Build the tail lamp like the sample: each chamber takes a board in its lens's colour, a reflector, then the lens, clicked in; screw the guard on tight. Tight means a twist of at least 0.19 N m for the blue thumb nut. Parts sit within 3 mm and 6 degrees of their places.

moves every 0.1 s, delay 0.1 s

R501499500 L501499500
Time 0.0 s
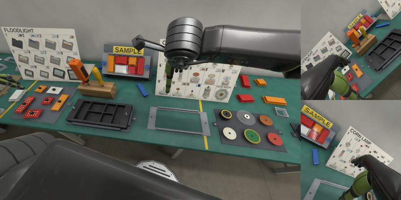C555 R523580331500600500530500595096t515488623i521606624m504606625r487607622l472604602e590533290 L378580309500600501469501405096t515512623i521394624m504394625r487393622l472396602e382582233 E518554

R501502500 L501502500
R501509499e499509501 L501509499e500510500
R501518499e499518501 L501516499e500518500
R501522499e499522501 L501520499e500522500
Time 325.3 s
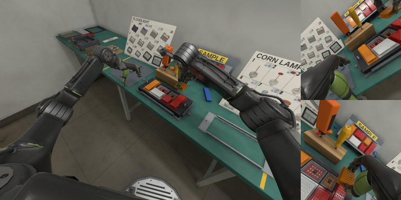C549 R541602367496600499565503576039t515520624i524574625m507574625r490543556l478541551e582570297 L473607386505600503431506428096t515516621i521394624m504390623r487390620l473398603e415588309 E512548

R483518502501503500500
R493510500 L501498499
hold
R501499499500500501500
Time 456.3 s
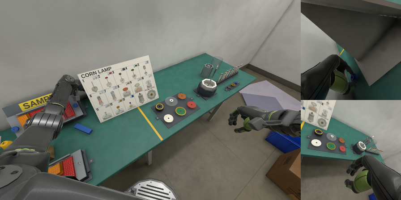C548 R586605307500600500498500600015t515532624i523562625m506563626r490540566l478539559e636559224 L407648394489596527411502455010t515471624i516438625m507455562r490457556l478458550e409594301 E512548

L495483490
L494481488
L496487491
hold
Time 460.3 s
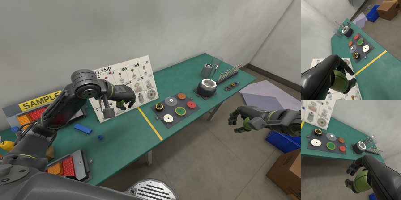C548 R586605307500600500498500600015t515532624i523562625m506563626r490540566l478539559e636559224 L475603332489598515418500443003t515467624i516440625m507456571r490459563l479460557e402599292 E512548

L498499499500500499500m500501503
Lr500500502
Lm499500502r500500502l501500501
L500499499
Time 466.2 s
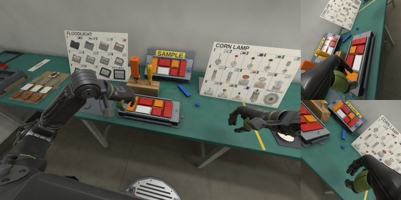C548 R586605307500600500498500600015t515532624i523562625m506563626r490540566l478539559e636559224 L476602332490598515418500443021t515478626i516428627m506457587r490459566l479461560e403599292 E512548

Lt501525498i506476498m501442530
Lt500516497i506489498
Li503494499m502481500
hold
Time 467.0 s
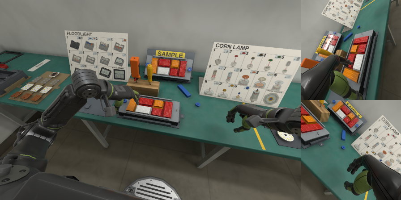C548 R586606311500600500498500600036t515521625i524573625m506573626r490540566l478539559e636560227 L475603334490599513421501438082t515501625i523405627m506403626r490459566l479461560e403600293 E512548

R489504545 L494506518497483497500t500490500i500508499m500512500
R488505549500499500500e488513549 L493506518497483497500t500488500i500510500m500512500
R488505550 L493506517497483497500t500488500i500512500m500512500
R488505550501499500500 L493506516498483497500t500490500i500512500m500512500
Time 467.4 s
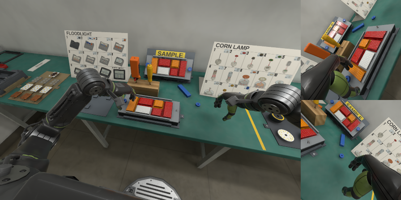C548 R581608330500600499497501600057t515511624i523583625m506582626r490540566l478539559e632567245 L472606341492600506440500420055t515487625i524417626m506417626r490459566l479461560e405601292 E512548

R488507548 L493506516499483497500t500501500i500501500m500501500
R489513545 L493506516498482497500t500494499i500503500m500504499r500500499l500500499
R491519538501499499500 L494506516498483497500t500497500i500505500m500504500r500501500l501500500
R495522524 L494505516499484497500t500496500i500505500m500505500
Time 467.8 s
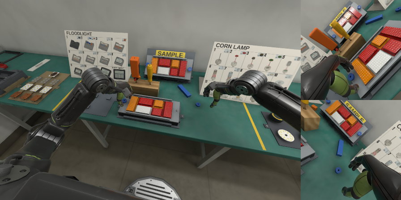C548 R576613350500600499495501600057t515511624i523583625m506582626r490540566l478539559e624572263 L469609348497600501463500407042t515481624i524424626m506425625r490460566l478461559e408603293 E512548

R498521508 L494504513500486497500t500497500m500502500
R500513500 L497502507500491498500t500489498i500505499m500505498r500499498l500500498
R500504498 Lt500499500i500501500m500501500r500499500l499500500
L500499500
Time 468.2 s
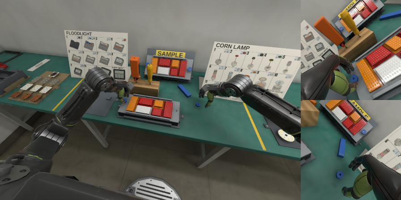C548 R575620354500600499495501600057t515511624i523583625m506582626r490540566l478539559e620576267 L468611353500600500479500402028t515473624i524430625m506431624r490460565l479461559e410605293 E512548

Lm500498501r500500501l500500501
hold
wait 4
R495503499t500506500i500495500m500494500
R491508499
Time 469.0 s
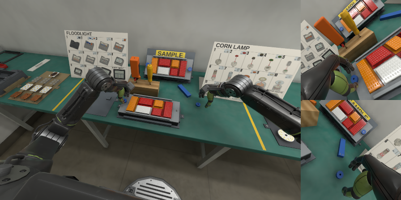C548 R575620354500600500495500600057t515511624i523583625m506582626r490540566l478539559e620576267 L468611353500600500479500402033t515477625i524429626m506429625r490460566l478461560e410605293 E512548

R488510499501500501500t500505500i500495500m500494499
R489511500t500501500i500499500m500499499e496504503
R492513499t500506499i500497500m500497499r500500499
R496513499t500502500m500499500r500501500
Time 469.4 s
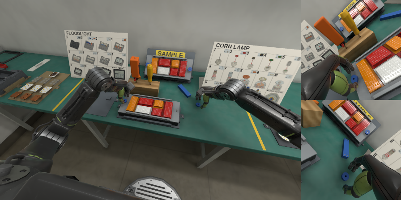C548 R571625354500600500495500600046t515516624i523578625m506576625r490540566l478539559e618578268 L468611353500600500479500402033t515477625i524429626m506429625r490460566l478461560e410605293 E512548

R498509499t501506500i500497500m500497500r500500499
Rt500499500i500499500m500501500r500500501
Rt500499500
hold
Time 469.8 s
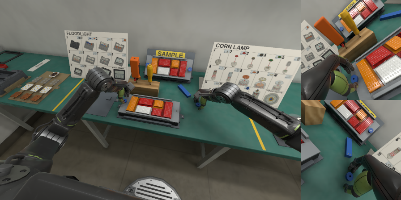C548 R570629355499600500495499600040t515519624i523575625m506574625r490540566l478539559e618580269 L468611353500600500479500402033t515477625i524429626m506429625r490460566l478461560e410605293 E512548

hold
R500499499
R500497500500500499500t501499501m500500501
hold
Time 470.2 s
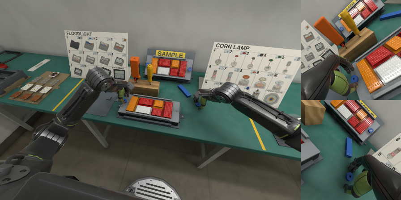C548 R570629355500600500495500600042t515518624i523575625m506576625r490540566l478539559e618580269 L468611353500600500479500402033t515477625i524429626m506429625r490460566l478461560e410605293 E512548

R501497500t501500500
R501498499500500500500t500501500
hold
Rt500506500i500495500m500493500
Rt500513500i500489500m500487500
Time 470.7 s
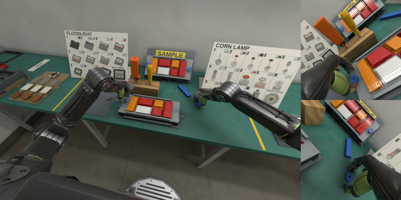C548 R570628355500600500495500600042t515518625i523575625m506576626r490540566l478539559e617579269 L468611353500600500479500402033t515477625i524429626m506429625r490460566l478461560e410605293 E512548

Rt500512500i500489500m500488500
R500499498t500504499i500498500m500498499r500500499
Rt500509497i500496499m500495498r500500498l500501498
Rt501516495i499493498m500492497r500500497l501500497
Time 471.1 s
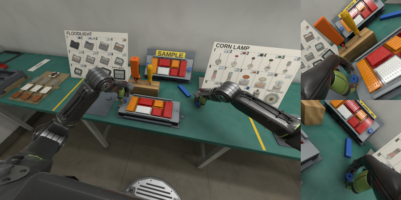C548 R570628355500600500495500600021t515528625i524565625m506565626r490540566l478539559e618579269 L468611353500600500479500402033t515477625i524429626m506429625r490460566l478461560e410605293 E512548

Rt501518494i499490497m499490496r500500497l501501497
Rr500500497l501501497
R500497499t501518495m499490496r500500497
R500490499t501514496i499494498m500492497r500500497l500500498
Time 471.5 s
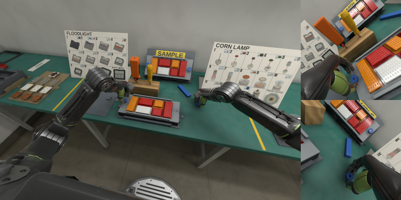C548 R570628354500600500495500600017t515531623i524563625m506564625r490540563l479540556e618579269 L468611353500600500479500402033t515477625i524429626m506429625r490460566l478461560e410605293 E512548

R499481499500499500500t501511497i499495499m500493498r500500497l500500498
R494470497500498500500l500500498
R488463493500496500500t501512497r500501497l500501498
R476468486500494500500
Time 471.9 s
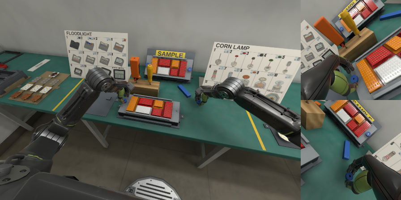C548 R569621354500600500493500600018t515531624i524564625m506564625r490540559l479540553e618576270 L468611353500600500479500402033t515477625i524429626m506429625r490460566l478461560e410605293 E512548

R464479479500492500500
R457490476499491500500r500501499l500501499e493498510
R456496476499490500500t501514496i499494498m500492497e491498512
R457500476500491500500t501516495i499493498m500491496r499501499
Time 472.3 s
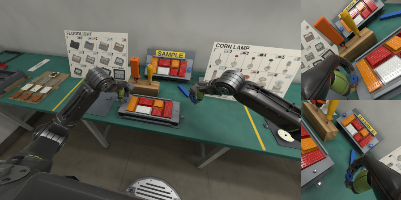C548 R555611347500600500482500598018t515531624i524564625m506564625r490541557l478541552e617574273 L468611353500600500479500402033t515477625i524429626m506429625r490460566l478461560e410605293 E512548

R460501477500492500500t501514496i499494498m500492497r499501499
R469502482500493500500t501512496i499495498m500493497
R480502489500495500500t501513496r500501499
R490502494t501512497i499495499
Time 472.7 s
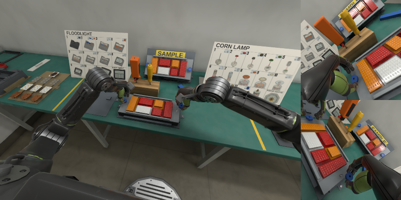C548 R539611338500600500470500596018t515531624i523563625m506564625r490542556l478542551e612575277 L468611353500600500479500402033t515477625i524429626m506429625r490460566l478461560e410605293 E512548

hold
hold
hold
hold
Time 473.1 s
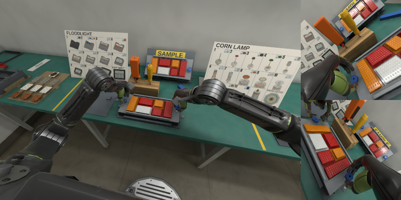C548 R536612336500600500468500595018t515530624i523563625m506563625r490543556l478542551e611576278 L468611353500600500479500402033t515477625i524429626m506429625r490460566l478461560e410605293 E512548

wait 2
R499501501499500500500
R498503502
R498504502
R500504501
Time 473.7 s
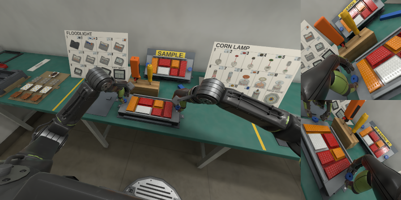C548 R536613337500600499469501595018t515530624i523563625m506563625r490543556l478542551e610576279 L468611353500600500479500402033t515477625i524429626m506429625r490460566l478461560e410605293 E512548

R501504501
R501505500
R501505499
R501497500t500514495
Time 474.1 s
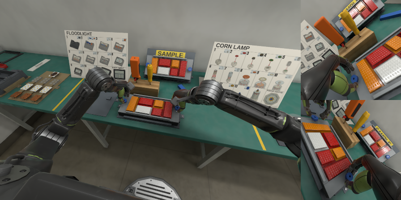C548 R535615338500600499468501595018t516530624i523563625m506563625r490543556l478542551e610577279 L468611353500600500479500402033t515477625i524429626m506429625r490460566l478461560e410605293 E512548

Rt500513496m500494498
hold
hold
hold
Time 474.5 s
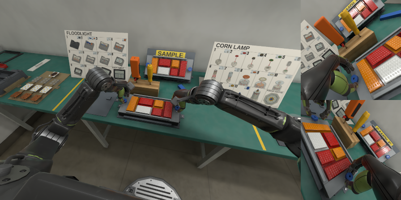C548 R536615338500600499468501595018t515530624i523563625m507564625r490543556l478542551e610577279 L468611353500600500479500402033t515477625i524429626m506429625r490460566l478461560e410605293 E512548

hold
R501500499
R501502499
R500504499
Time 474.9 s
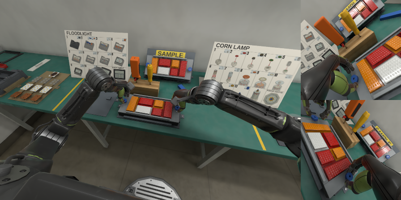C548 R536615338500600499468501595018t515530624i523563625m507564625r490543556l478542551e610577279 L468611353500600500479500402033t515477625i524429626m506429625r490460566l478461560e410605293 E512548

R500505499
R500505499501499500500
R500505499
R500499499t500515495i500494498m499493497
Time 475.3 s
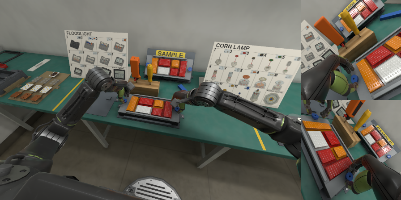C548 R535617338500600500468500595018t515530624i523563625m507563625r490543556l478542551e610578278 L468611353500600500479500402033t515477625i524429626m506429625r490460566l478461560e410605293 E512548

Rt501517495m499492497
Ri499493498
R501499499i499494498
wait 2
Rt500515495m500493497 Lt500501500
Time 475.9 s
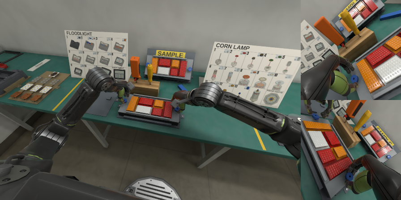C548 R536617338500600500468500595017t515530624i524563625m506563625r490543556l478542551e610578278 L468611353500600500479500402033t515477625i524429626m506429625r490460566l478461560e411605293 E512548

Rt500512497i499496499m500495498 L499500499t500502500i500498500m500498500
L497501498
L496502497i500499500
L498503498
L500504499
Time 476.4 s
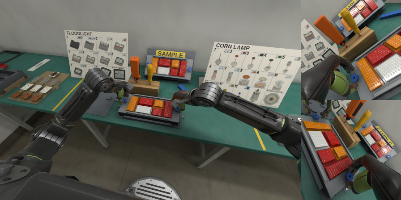C548 R536617338500600500468500595018t515530624i524563625m506563625r490543556l478542551e610578278 L467612353500600500479500402037t515479624i524427626m506427625r490460566l478461560e409605292 E512548

L501504499
L501505499
Rt500514496i499495498m500494498 L500505499
Rt500513496 L500505499
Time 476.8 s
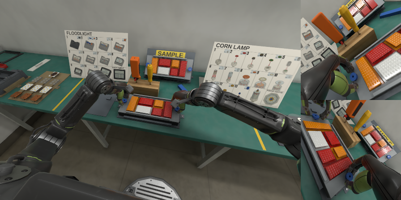C548 R536617338500600500468500595018t515530624i524563625m506563625r490543556l478542551e610578278 L467614353500600500479500402037t515479624i524427626m506427625r490460566l478461560e409606291 E512548

L500504499
Ri499495499 L501504499
L501505499
L500499499
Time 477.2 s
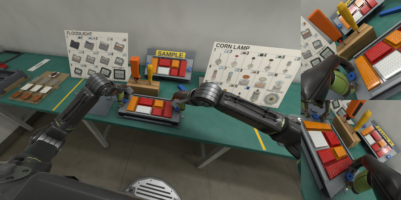C548 R536617338500600500468500595018t515530624i523563624m506564625r490543556l478542551e610578278 L467616353500600500479500402037t515479625i524428625m506427625r490460566l478461560e409607290 E512548

hold
hold
hold
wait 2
L501496498
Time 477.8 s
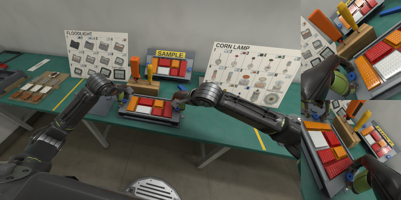C548 R536617338500600500468500595018t515530624i523563625m506564625r490543556l478542551e610578278 L466616353500600500479500402037t515479624i524427626m506427625r490460566l478461560e409607290 E512548

L502493498
Ri499494498
Rt499512496i499495498 L501497499
Rt499513496i499494498
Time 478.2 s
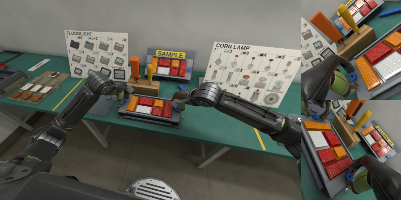C548 R536617338500600500468500595018t515530624i523563624m506563625r490543556l478542551e610578278 L467615353500600500479500402037t515479624i524427626m506427625r490460566l478461560e409606290 E512548

Rt500515495m500493497
Rt500512497i499495499m500494498
R501498499t500504499i500498499m500498499
R501497500500497500500t500499500i500501500m500501500
R501497500500480500500t500497500i500503500m500503500
R500497499500462500500i500503500m500503500
R501498499500456501500e508486497
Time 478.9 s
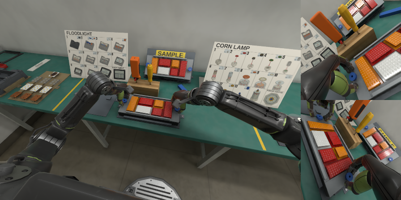C548 R536616338501600500456501590022t515528624i523565625m506565625r490543556l478542551e612577277 L467615353500600500479500402037t515479624i524427626m506427625r490460566l478461560e409606290 E512548

R500498500500455501500t500499500m500502500r500500501
R500498500500455501500t500499500r500499502l500499501
R499498499500454501500 L500499499
R500498499501454501500t500499500i500500501r500498506l501498505
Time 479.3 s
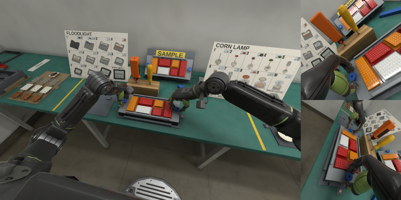C548 R536616338501600499410501544026t515527624i523567625m506568625r490542557l478542551e612573278 L467615353500600500479500402037t515479624i524427626m506427625r490460566l478461560e409606290 E512548

R500498499501451500500i500501501l500499504
R499498499500450500500l500499503
R499499499500450500500r500500502l500500502e462489529
R500499499501450500500r500500502
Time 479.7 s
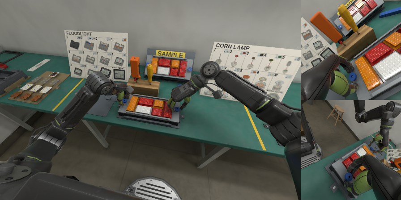C548 R536616338500600500404500474027t515526624i523568625m506568625r490540562l478540556e600574288 L467615353500600500479500402037t515479624i524427626m506427625r490460566l478461560e409606290 E512548

R500499499501450499500r500500502l501500502e456483526
R500499498500456499500r500500502e460481521
R501499499500468499500r500500502l500500502
R501500499500481499500
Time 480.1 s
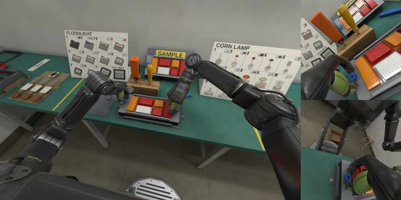C549 R536616338500600500444500417027t515526624i523568625m506568625r490540565l479540558e584567297 L467615352500600500479500402037t515479624i524427626m506427625r490460566l478461560e409606290 E512548

R501500499500492499500l500500501
hold
hold
hold
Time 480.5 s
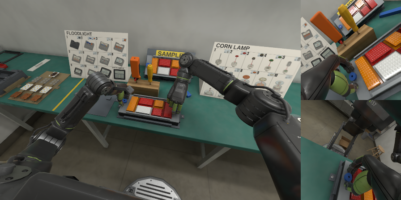C549 R536617338500600499459499409027t515526624i523568625m506568625r490540566l478540559e579566299 L467615352500600500479500402037t515479624i524427626m506427625r490460566l478461560e409606290 E512548

hold
Rt500504500i500495500m500495500 Lt500495500i500505500m500505500
Re500495501 Lt500487500i500512500m500512500
R501500498t500504500i500494500m500495500 Lt500496500i500504500m500504500
Rt500502500i500499500m500500499 L500498499t501491498i500505499m500504499r500500499l501500499
Rt501510497i499496498m500497498r500500499l501500499 Lt501484495i499508497m500507497r500500497l501500497
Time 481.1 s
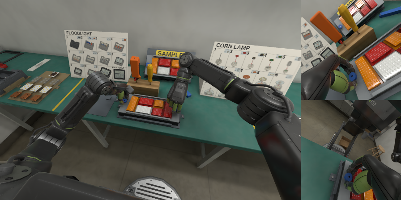C549 R536616338501600499459500409021t515527624i524563626m506563625r490540566l478540559e580564299 L467615352500600500479500402021t515471625i524435626m506435626r490460566l478461560e409606290 E512548

Rt502518494i499493497m500493497r500500497l501500497 Lt502477492i498512496m499511495
R500499499501502500500t502523493i499490497m499491497e502498499 L501498499500502500500m499510496r500500497l501500497
R500499499501521500500t502521493i499490497r500500497l501500497e519496494 L500498499500519500500r500500497l501500498
R500499499500542501500t502521493i498489497m499491497r500500497 L500499499500539500500i499510497l500500498
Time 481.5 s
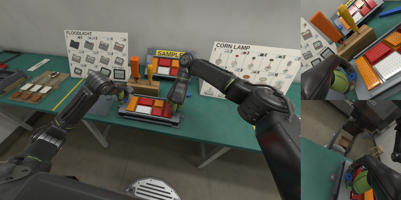C549 R536617338501600500458500409018t515529624i524562625m506562624r490540564l479540557e580564299 L467615352500600500478500403017t516468624i523437625m506436624r490460563l479461557e409606290 E512548

R501499499500553501500l500500498 L500498499500549499500t501480493r500500497l500500498
R501499499500554501500r500500497l500500498 L501498499500550499500l500500498
R501499499500542501500l500500498 L501498499501539499500r500499497l500499498
R500499499500528501500r500501497l500501498 L501498499501525499500
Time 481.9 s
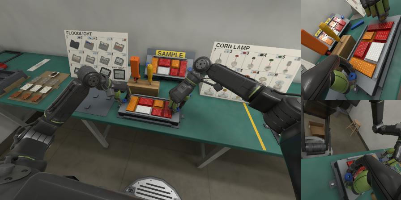C548 R536617338501600500409501458017t515530624i523562625m505562624r490540560l479540554e598566291 L467615352499600499423499436017t516468624i524437625m505436625r490460560l479461554e402600290 E512548

R500499499500521500500 L501498499500518499500
R500499499500518500500 L501498499500517499500t501480493r500499498l500499498
R500499499500518501500r500501498l500501499 L501498499500517500500
R500499499501519501500 L501498499500518500500
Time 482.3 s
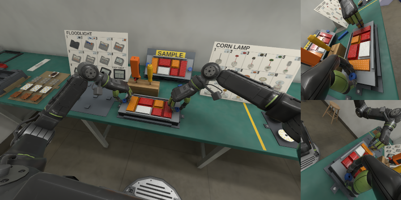C549 R536616338501600500400501493017t515529624i523562625m505561624r490541558l479541552e606566285 L467615353500600500407500464017t515468624i524437625m505436625r490459557l478459552e402598293 E512548

R501500499501526500500e514493489 L501498499500524500500r499499499l500499500
R501500499500535499500m500492496r499502499 L501498499500532500500
R501500500500539500500 L502498499500535500500
R501500500500538500500e509484493 L502498498500535500500
